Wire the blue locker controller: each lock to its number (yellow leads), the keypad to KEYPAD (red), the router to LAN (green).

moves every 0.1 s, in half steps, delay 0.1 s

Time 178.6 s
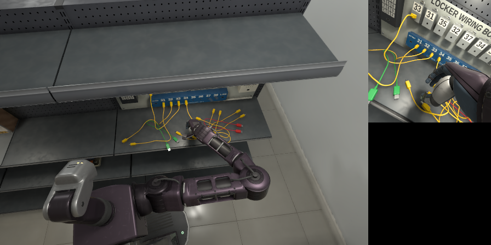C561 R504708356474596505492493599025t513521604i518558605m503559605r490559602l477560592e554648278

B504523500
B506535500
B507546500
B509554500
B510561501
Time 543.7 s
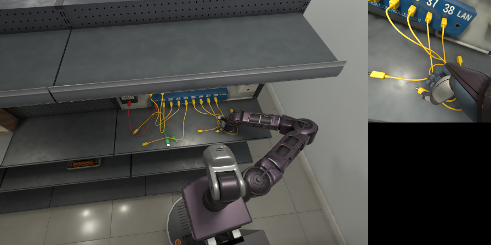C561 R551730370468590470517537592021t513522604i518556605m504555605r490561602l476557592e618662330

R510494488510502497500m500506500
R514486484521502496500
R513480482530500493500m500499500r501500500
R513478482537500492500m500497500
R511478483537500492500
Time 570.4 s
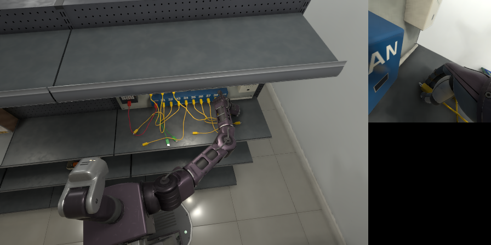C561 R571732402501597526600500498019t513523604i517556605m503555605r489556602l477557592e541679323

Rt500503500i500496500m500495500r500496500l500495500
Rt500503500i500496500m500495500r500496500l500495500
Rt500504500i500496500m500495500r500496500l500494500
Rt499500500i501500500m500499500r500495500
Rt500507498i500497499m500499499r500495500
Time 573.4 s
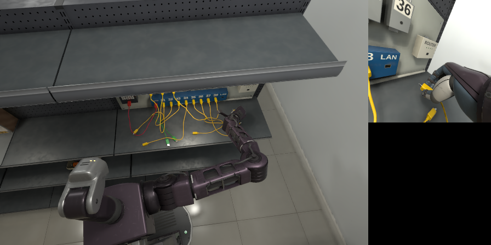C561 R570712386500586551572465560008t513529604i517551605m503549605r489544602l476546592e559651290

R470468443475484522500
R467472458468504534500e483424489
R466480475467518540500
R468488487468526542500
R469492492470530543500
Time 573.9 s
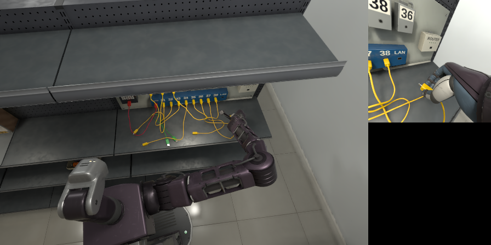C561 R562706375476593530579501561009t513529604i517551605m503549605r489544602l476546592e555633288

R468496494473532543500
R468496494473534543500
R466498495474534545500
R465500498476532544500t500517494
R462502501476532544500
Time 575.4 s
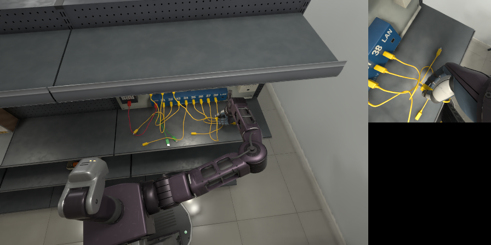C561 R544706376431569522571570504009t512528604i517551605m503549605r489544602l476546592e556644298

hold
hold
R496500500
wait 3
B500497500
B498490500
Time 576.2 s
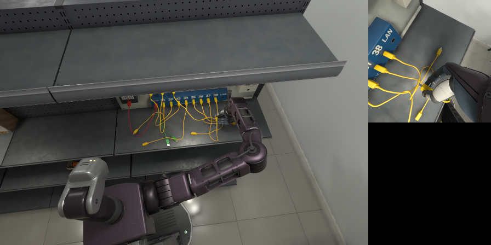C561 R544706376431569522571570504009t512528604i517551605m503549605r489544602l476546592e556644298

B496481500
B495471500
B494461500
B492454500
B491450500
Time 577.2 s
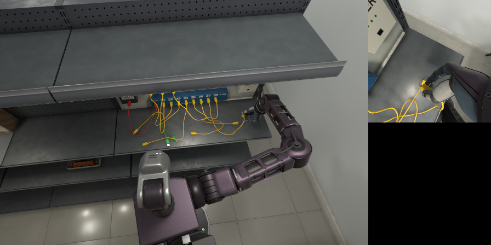C561 R583706381431569522571570504009t512528604i517551605m503549605r489544602l476546592e595644303

B495470500
B497480499
B498491500
hold
hold
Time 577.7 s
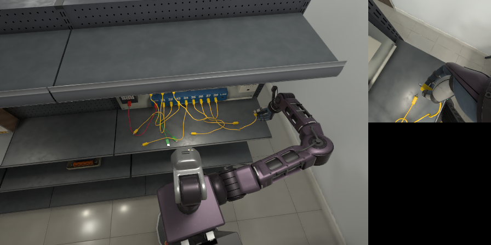C561 R597706382431569522571570504009t512528604i517551605m503549605r489544602l476546592e609644304

hold
hold
hold
hold
hold
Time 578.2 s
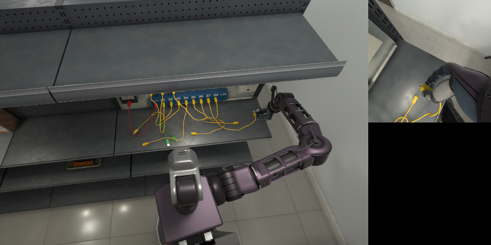C561 R597706382431569522571570504009t512528604i517551605m503549605r489544602l476546592e609645304

R486498494504502503500
R474500489506504508500
R454500481515508519500
R438498476525512530500
R425496473531514538500
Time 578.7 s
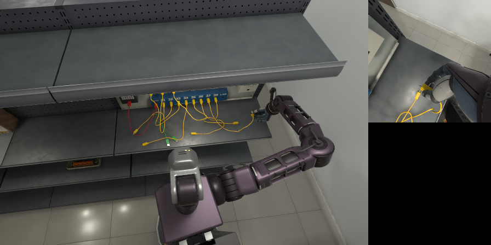C561 R592706381428563527567574505009t512528604i517551605m503549605r489544602l476546592e609642301

R417494475534514543500
R416494481533514546500
R415492488533510546500
R411490494533506546500
R408488501533502546500t502517493i500488495m501493497
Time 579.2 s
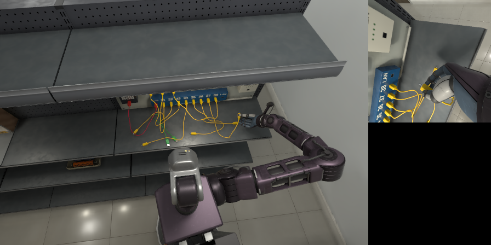C561 R572704376416523549537590522009t512528604i517551605m503549605r489544602l476546592e611641290

R406484506527498543500
R403480512522492538500
R399474519511484530500
R397468527502478521500
R403464530489474510500e486518573
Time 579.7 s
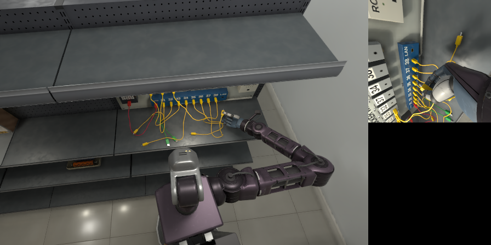C561 R546697378413481545501591542009t512528604i517550605m503549605r489544602l476546592e613660296

R413464532477472499500
R422464536467472488500
R428466540459474481500
R438468541459476478500e454508598
R450472537464480478500
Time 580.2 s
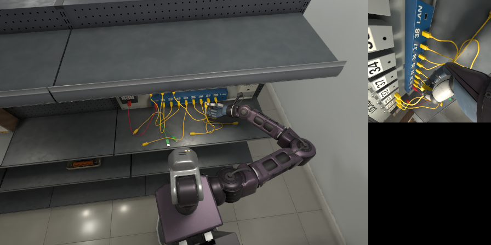C561 R527690385404492528498598522009t512528604i517550605m503549605r489544602l476546592e607664312

R465478527473486483500
R475486517481490490500
R486490512491494496500
R492496506
R496498505
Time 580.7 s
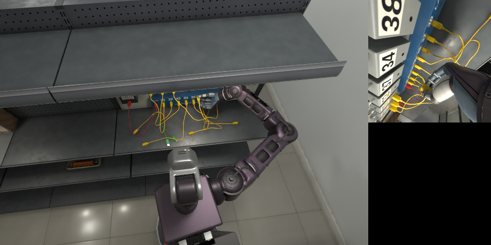C561 R519686392402509516509600501009t512528604i517550605m503549605r489545602l476546592e597664328

R496498502
hold
R497498499
hold
hold
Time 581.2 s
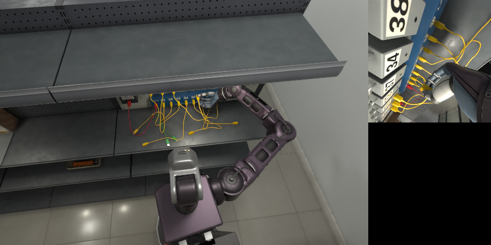C561 R519685393402509515509600501009t512528604i517550605m503549605r489544602l476546592e596664329

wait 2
R496500513504502500500
R494500528512502501500
R492500536512500501500
R491500534509500500500
R492500529
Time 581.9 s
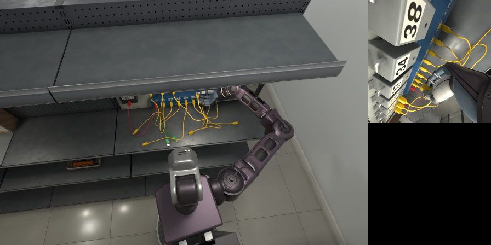C561 R518686399402507516508599507009t512528604i517550605m503549605r489544602l476546592e593664333

R494500523503502501500
R497498515
R498498510
R497498508
R497498506t503517494
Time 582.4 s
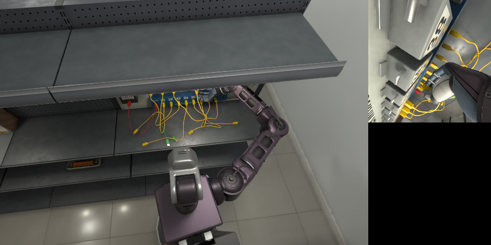C561 R517686404402506517508599508009t512528604i517550605m503549605r489544602l476546592e591665335

R497498504
R497498504
hold
R497498504
hold
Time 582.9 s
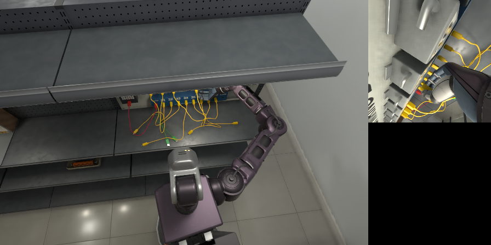C561 R517686405402506517508599509009t513528604i517550605m503549605r489544602l476546592e590665336

R497500504
hold
hold
hold
R497498506t503521492i500487495m501492497
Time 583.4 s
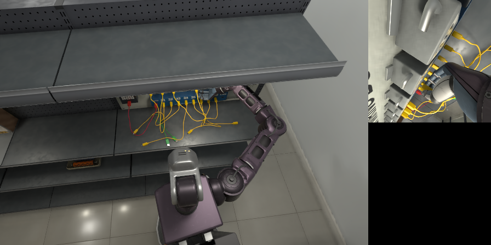C561 R517686406402506517508599509009t512528604i517550605m503549605r489544602l476546592e590665336

R494498510t505531485i500482492m501490495
R493498513t505532483i500481491m501489494
R493498513t506533483i499480491m500488494r501495498l500499500
hold
hold
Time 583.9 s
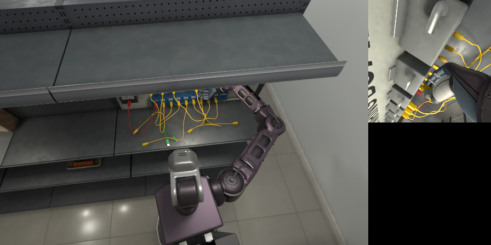C561 R517685407402507517508599508008t512529604i519550605m503549605r489544602l476546592e588665337

Rt505535480m501488495l500499500
hold
R494498510
R493498513
R491496514
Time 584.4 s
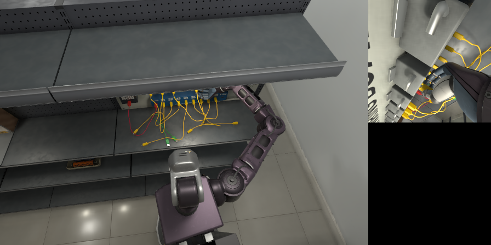C561 R517686407402507517508599508008t512529604i520549605m503549605r489544602l477545592e588665338

R492496515
R492494515
hold
hold
hold
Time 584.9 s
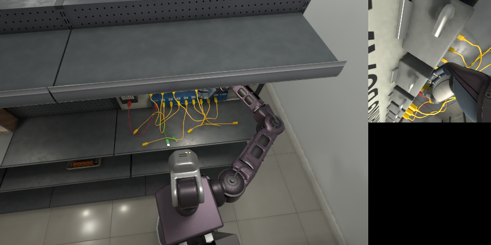C561 R517685407402507517509599508008t512529604i520550605m503549605r489544602l477545592e587665338

R490494519
R488492520
hold
R488492520
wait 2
R487490523
R486490525
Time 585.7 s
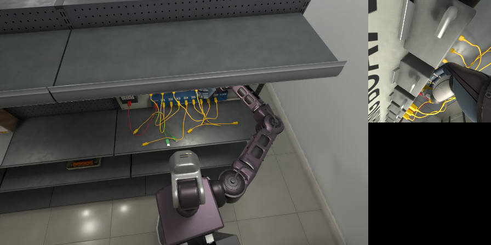C561 R517685408402508516509599507008t512529604i519550605m503549605r489544602l477545592e586665339

hold
hold
R489492517
R491496509t506534482m501487494l500499500
R495498503t504525488i498486494m501492496r501500499l500503500
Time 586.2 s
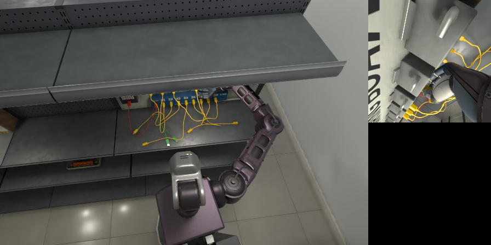C561 R517685408402508516509599507008t512529604i519550605m503549606r489544602l477545592e587665339

R496498497t502507498i499498499m501502499r500505499l499509500
R496498497503500501500t500493501i499507500m501508500r499512500l500512500
Rt500491501i500508500m500509500r500511500l500512500
R496500497t500490501i499507500m501508500r500510501l501508500
R498500496t500494500i499506500m500503500
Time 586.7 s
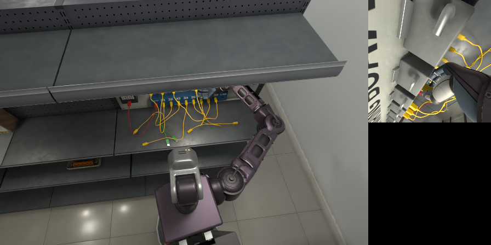C561 R516685408402507517508599508018t513525604i519555605m503556605r489554602l476556592e588665337

Rt500498500i498504500r500502500
R501500497i499500500m500499500
R509498491t500501500i500498500
R518496486
R529496478
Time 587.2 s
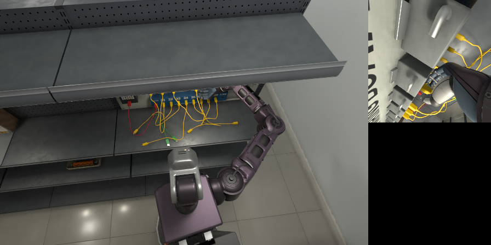C561 R517685407402507517508599509027t512520604i517559605m503558605r489558602l477560592e589665337

R535496473
R526496477
R511498486
hold
hold
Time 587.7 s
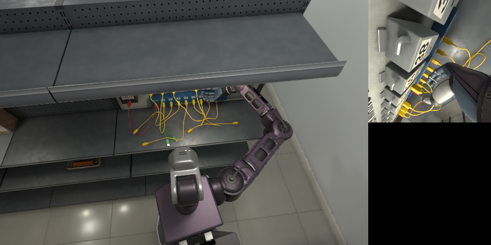C561 R524685402402506517508599509025t512520604i517558605m503558605r489558602l477560592e594665332

hold
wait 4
R498498496
hold
R498498496
hold
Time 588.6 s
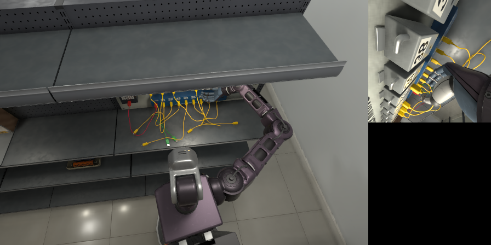C561 R524685402402507517508599509025t512520604i517558605m503558605r489558602l477560592e594665331

hold
R502496487502498499500i500499500m500499500
R509494477504496495500
R516490465518488486500
R521488458531478477500
R523490457540472473500
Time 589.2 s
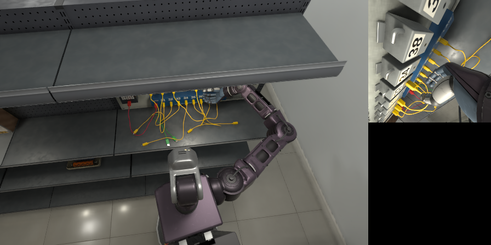C561 R526684397401511512513598517024t512520604i517557605m503558605r489558602l477560592e597664329

R523494461542472469500
R521500467541470465500
R520506469540470464500
R519512472540468464500
R519516472538468465500
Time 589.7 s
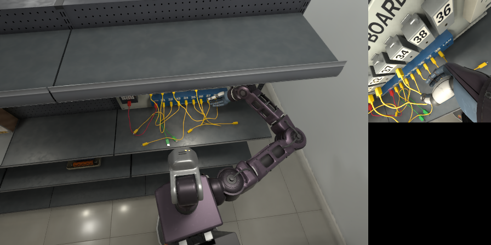C561 R533685388409541495530575559024t512520604i517557605m503557605r489558602l477560592e603662320

R519520472535468464500
R519526472534468462500
R516530474532466461500
R517536476532464461500
R517540476529462460500
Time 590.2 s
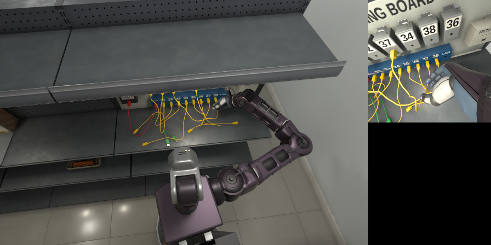C561 R539693381430571487528543586024t512520604i517557605m503557605r489558602l477560592e606662314

R517544476527462461500
R516548478528462463500
R514552479526462464500
R510548481522466468500
R508544485518472475500
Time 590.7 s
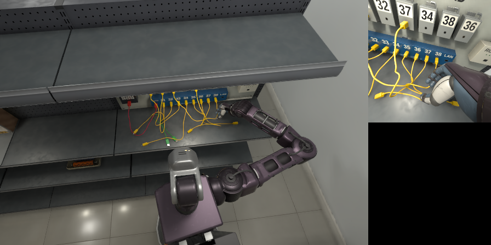C561 R544705376458590488509517598024t512520604i517557605m503557605r489558602l477560592e608662310

R503534489511480483500
R501526493506488490500
R498516496
R498510496502498499500
hold
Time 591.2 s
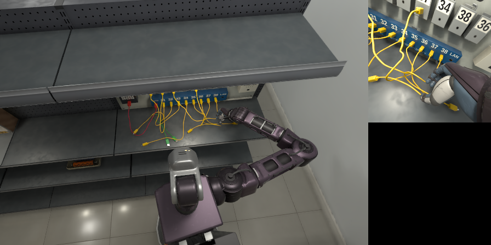C561 R546712374469595491497509600024t512520604i517557605m503557605r489558602l477560592e609663309

R497502499
hold
R497502499
hold
hold
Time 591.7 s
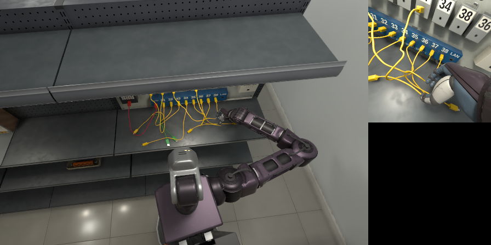C561 R546713374469595491497509600024t512520604i517557605m503557605r489558602l477560592e609663309

R497498499
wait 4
R492510497
R486520498
R483526498
R483526498500502500500
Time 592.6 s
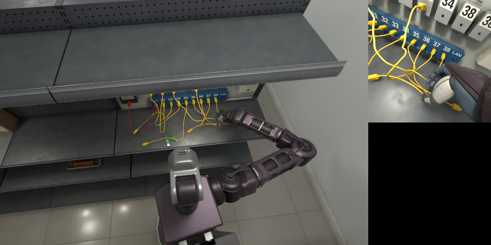C561 R544715374469595491497509600024t512520604i517557605m503557605r489558602l477560592e609663309

R485526497
R487522498
R489520497
R492514497
R495510498
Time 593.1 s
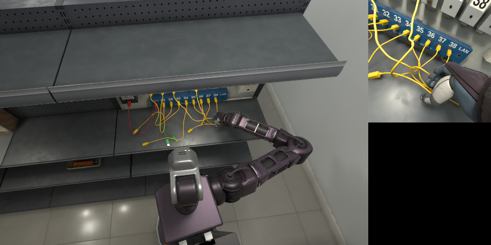C561 R541722374469595491498509600024t512520604i517557605m503557605r489558602l477560592e607665312

R496504500
R497502499
hold
Rt500505500i500496500m500495500r500495500l500495500
hold
Rt500505500i500496500m500495500r500495500l500495500
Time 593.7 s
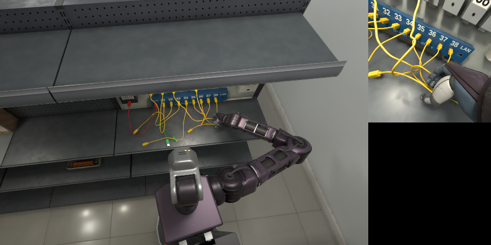C561 R541722374469595491498509600023t512521604i517557605m503557605r489557602l477559592e607666313

Rt500504500i500496500m500495500r500495500l500494500
Rt500504500i500496500m500495500r500495500l500494500
Rt500504500i500496500m500495500r500495500l500494500
Rt500504500i500495500m500495500r500495500l500494500
Rt500504500i500496500m500495500r500495500l500494500
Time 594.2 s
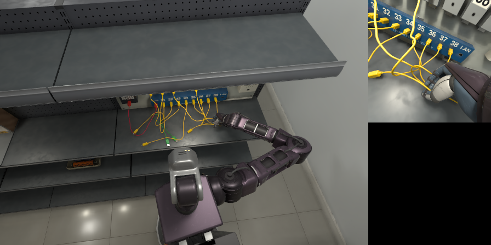C561 R541722374469595491498509600008t513528604i517550605m503548605r489549602l477550592e607666313

Rt500505500i500495500m500495500r500495500l500494499
Rt500505500i500495500m500495500r500495500l500494499
Rt500505500i500495500m500494500r500495500
Rt500507500i500494499m500494499r500495500
Ri500493498
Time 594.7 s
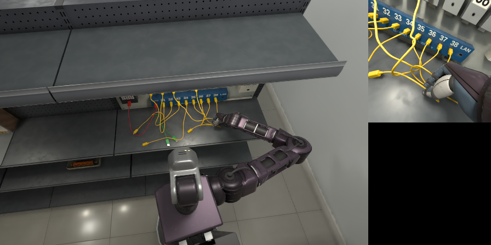C561 R541722374469595491498509600000t512531606i518545606m503543607r489542602l477541591e607666313

Rt501511497
Rt502519494i499490496m501493496
Rt503524491i498488495m501491495
hold
Rt503523492
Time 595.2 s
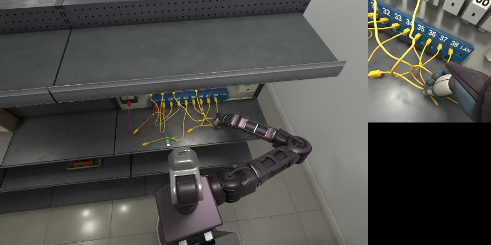C561 R541722374469595491498509600000t511533606i515542605m502542607r489538602l477540591e607666313

hold
Ri502490496m503492496
hold
hold
hold
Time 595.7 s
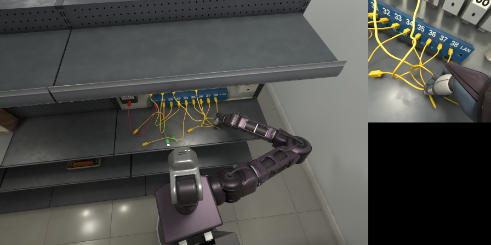C561 R541722374469595491498509600000t511534606i516541605m504542607r489538602l477540591e607666313

hold
R504498498500498500500
R510494497500494500500
R518490495500488500500
R523488492500484500500
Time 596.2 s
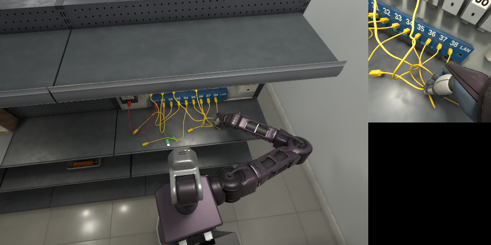C561 R543722373469595490495509599000t512534606i516541605m504542607r489538602l477540591e608665311

R532486492500480500500
R538482491500478500500
R542480489500474500500
R542482489500472500500
R542484489500470500500
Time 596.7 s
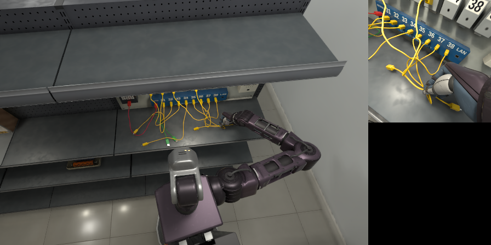C561 R551718371471595485479509597000t512534606i516541605m504542607r489538602l477540591e611662304

R542486489499468498500
R543486487499464498500e506500481
R541486488500464500500e506502486
R536488488500468500500e504502491
R531490491502472499500e503498496
